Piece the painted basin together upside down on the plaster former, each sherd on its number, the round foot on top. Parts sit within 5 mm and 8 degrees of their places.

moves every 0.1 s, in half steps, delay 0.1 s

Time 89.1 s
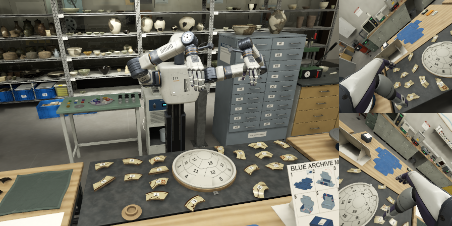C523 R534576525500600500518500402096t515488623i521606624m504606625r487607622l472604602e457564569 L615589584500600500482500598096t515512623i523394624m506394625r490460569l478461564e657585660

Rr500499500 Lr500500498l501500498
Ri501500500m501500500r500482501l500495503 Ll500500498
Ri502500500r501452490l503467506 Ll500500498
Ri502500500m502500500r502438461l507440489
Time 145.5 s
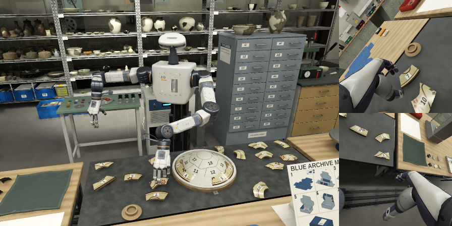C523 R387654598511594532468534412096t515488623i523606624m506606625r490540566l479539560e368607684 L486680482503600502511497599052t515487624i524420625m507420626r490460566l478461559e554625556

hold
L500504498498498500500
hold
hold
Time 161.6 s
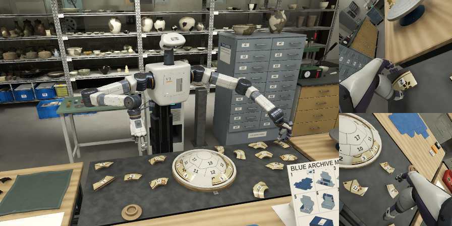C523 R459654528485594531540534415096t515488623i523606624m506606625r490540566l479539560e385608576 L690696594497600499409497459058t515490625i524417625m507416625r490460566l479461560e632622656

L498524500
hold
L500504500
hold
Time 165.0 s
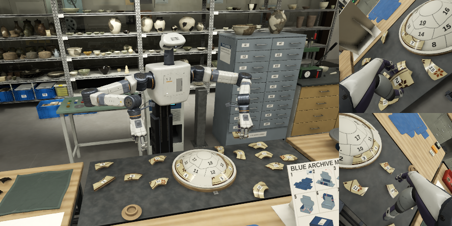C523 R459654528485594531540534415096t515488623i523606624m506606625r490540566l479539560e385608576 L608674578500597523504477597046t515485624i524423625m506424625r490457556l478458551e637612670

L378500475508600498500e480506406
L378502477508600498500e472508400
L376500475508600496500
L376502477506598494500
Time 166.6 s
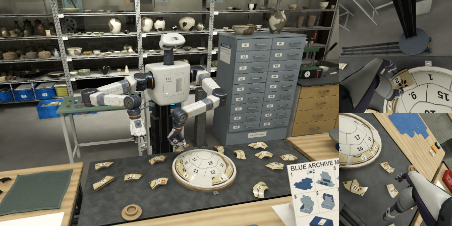C523 R459654528485594531540534415096t515488623i523606624m506606625r490540566l479539560e385608576 L515683557533590473564457436046t515485624i524423625m506424625r490457556l478458551e578619598

hold
hold
hold
hold
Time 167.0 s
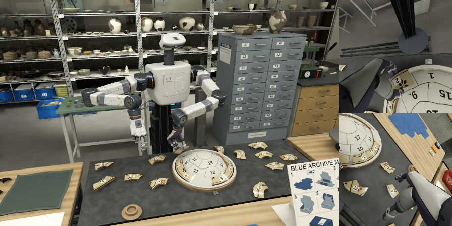C523 R459654528485594531540534415096t515488623i523606624m506606625r490540566l479539560e385607576 L515684556532590472563457435046t515485624i524423625m506424625r490457556l478458551e577622598

L508510494
L514520488
L518526486500498500500
L516524488
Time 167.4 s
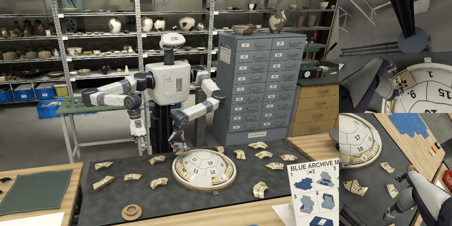C523 R459654528485594531540534415096t515488623i523606624m506606625r490540566l479539560e385607576 L517687555532590472563457435046t515485624i524423625m506424625r490457556l478458551e577623599

L512522492
L508518494
L502510492500496498500
L496504492500492498500
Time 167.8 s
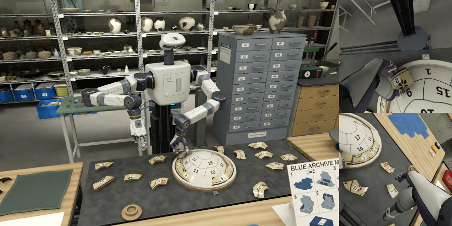C523 R459654528485594531540534415096t515488623i523606624m506606625r490540566l479539560e385607576 L519691553533590472563457436046t515485624i524423625m506424625r490457556l478458551e577625599

L496500494
hold
hold
hold
Rt500511501i500485501m500488500 Lt500494500i499503500m500503500
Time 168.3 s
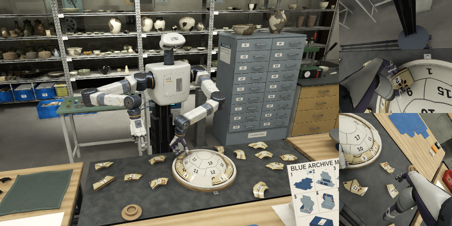C523 R459654528485594531540534415096t515488623i523606624m506606625r490540566l479539560e385607576 L519692552534590473565457438046t515485624i524423625m506424625r490457556l478458551e575625599

Lt499500500i500501500m500501500
Rt500513501i500488500m500488500 Lt500502500i500498500m500498500
Rt500512500i501491500m500488500 Lt500503500i500497500m500496500
Rt500510500i501495500m500490500 Li500497500
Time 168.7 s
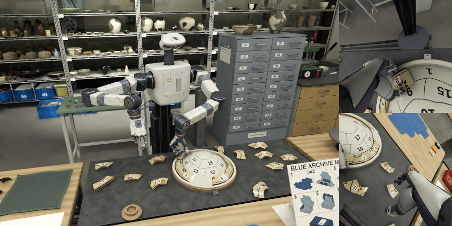C523 R459654528485594531540534415075t515501625i523590625m506593625r490540566l479539560e385607576 L519692552534590473565457438050t515487624i524421625m506423625r490457556l478458551e575625599

Rt500504500i500496500m500495500 Lt500501500m500497500r500501502l500501501
Rt500503500 Lr500502503l500502504
Rt500512500i499493500m500494499r500500498l500500498 Lr500503504l501503504
Rt500504500i500498500m500497500r500500499l501500500 Lr500501506l501501505
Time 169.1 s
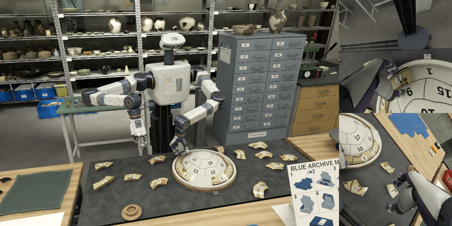C523 R459654528485594531540534415060t515509625i524584625m506585625r490540566l479539559e385607576 L519691552534590473565457438054t515488624i524419625m506419626r490458558l478460553e575625599

Rt500498500i500501500m501500500r500500501l500500501 Lt500499500r500501505l501500503
R502492494500494500500t500495500m500502500r500500501l500500501 L500498502r500500504l500500502
R506480484498484500500 L498496502l500500502
R512480468496466498500 L496492504r500500502
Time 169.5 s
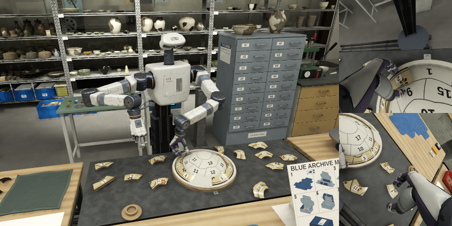C523 R459653527484594530542534416058t515511625i523583625m506583625r490540566l479539560e385608576 L519691552534590473565457438054t515488624i524419625m506419626r490460564l478461557e576625599

R518496454494444496500 L494488506l500500502
R520510446494426494500 L494478510
R516516444492414492500 L496464518500498502500l501500501
R508516444494406490500 L516456530500486502500
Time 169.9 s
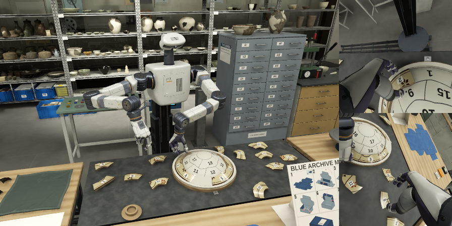C523 R462653517477595519574530440058t515510625i523584625m506583625r490540566l479539560e389610571 L517688554534590473565457438053t515488624i524419625m506419626r490460566l478461559e576624599

R500514448494402488500 L554454542500468502500
R488514458496402488500 L588458550500448502500e608480544
R476520474498402488500 L610460554500432502500
R468530490500402488500 L620462555502418502500
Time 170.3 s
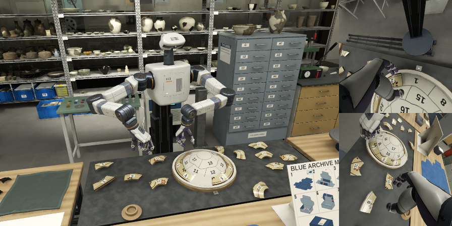C523 R461656507479598500598521499058t515510625i523584625m506583625r490540566l479539560e396614566 L530679563539590482580458457053t515488624i524419625m506419626r490460566l479461559e591621604

R466540506502400488500e524512484 L622462555502408504500
R470544518504402488500 L618464551500404504500
R476546524506404490500 L618468549498402502500
R478550526508404492500 L616470547498400502500
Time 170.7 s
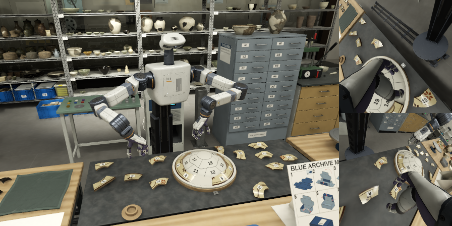C523 R455664508492599491577512563058t515510625i523584625m506583625r490540566l479539560e401617562 L554671575539592508590460515053t515488624i524419625m506419626r490460566l479461559e616618623

R478550526510404494500 L614470547498402502500e575476624
R478552526510410496500 L614470547498402502500e561472624
R480552524508420498500e524500486 L618470549498400502500e551472630
R484548520506438500500e516492488 L620470551498400502500e537474630
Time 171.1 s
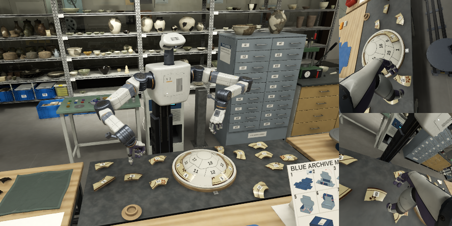C523 R451675514501600495523504597058t515510625i523584625m506583625r490540566l479539560e407621559 L578665585524593529560462571053t515488624i524419625m506419626r490460566l479461559e632613648

R490542514506456500500e514492490 L622468553498402500500e525472628
R494534508504474500500e510498492 L626468555498404498500e513472626
R496518502502488500500 L624468555498412498500
L618470553498424498500
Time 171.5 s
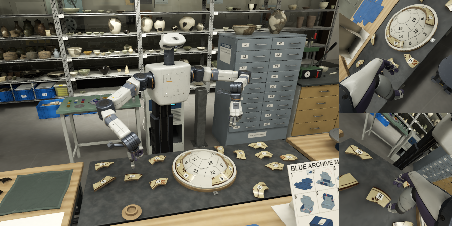C523 R450682516502600499495501600058t515510625i523584625m506583625r490540566l479539560e410620557 L602658597500594535501465594053t515488624i524419625m506419626r490460566l479461559e637608675

L604472548500440498500
L584478540500458498500
L564484530500470498500
L540492518500482498500
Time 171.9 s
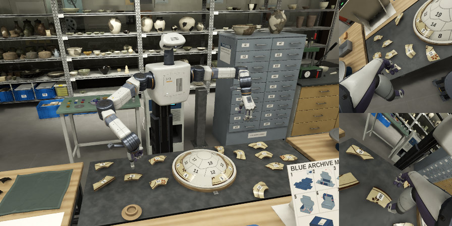C523 R449683516502600499495501600058t515510625i523584625m506583625r490540566l479539560e410620557 L622653606487594532464466587053t515488624i524419625m506419626r490460566l479461559e636604692

L518496508
L504500502
hold
hold
hold
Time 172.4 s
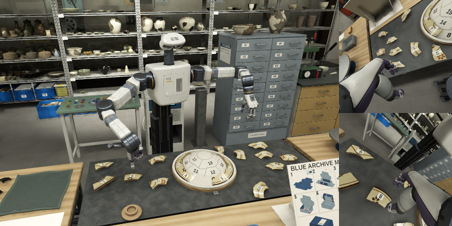C523 R449683516502600499495501600058t515510625i523584625m506583625r490540566l479539560e410620557 L626652608486594531459466585053t515488624i524419625m506419626r490460566l479461559e636603696

R494520498498500502500
R488544496
R486560496
R488562494
R494556496
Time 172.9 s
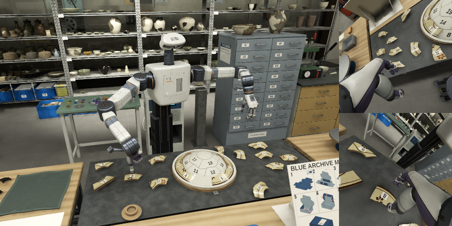C523 R448690516501600499495501600058t515510625i523584625m506583625r490540566l479539560e411623557 L626652608486594531459466585053t515488624i524419625m506419626r490460566l479461559e636603696

R498546500
R502534500
R500524500
R500514500
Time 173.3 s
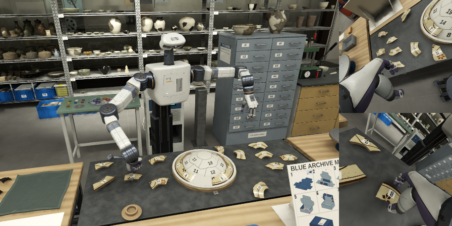C523 R447700515501600499495501600058t515510625i523584625m506583625r490540566l479539560e414627557 L626653608486594531459466585053t515488624i524419625m506419626r490460566l479461559e636603696

hold
hold
hold
Rt500505500i500495500m500495500
hold
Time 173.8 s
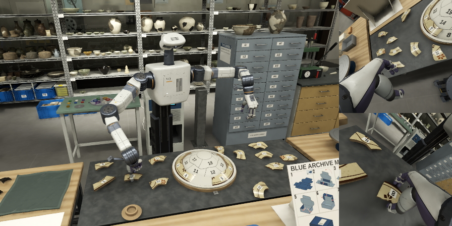C523 R447702515501600499495501600058t515510625i523583625m506583625r490540566l479539560e414628557 L626652608486594531459466585053t515488624i524419625m506419626r490460566l479461559e636603696

Rt500505500i500495500m500495500
Rt500504500i500495500m500495500
Rt500504500i500495500m500495500
Rt500500499i500499500m500501500
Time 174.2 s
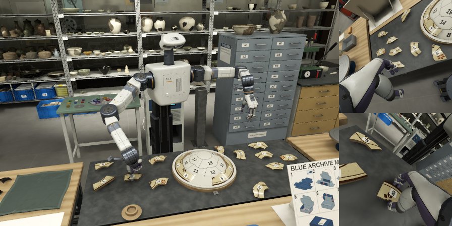C523 R447702515501600499495501600047t515515625i524577626m506577625r490540566l479539560e414628557 L626653608486594531459466585053t515488624i524419625m506419626r490460566l479461559e636603696

Rt500505499i500499499m500500499r500500499
Rt501510499i500497499m500497499r500500497l500500497
Rt501512499i500494499m500495499l501500497
Rr500500497
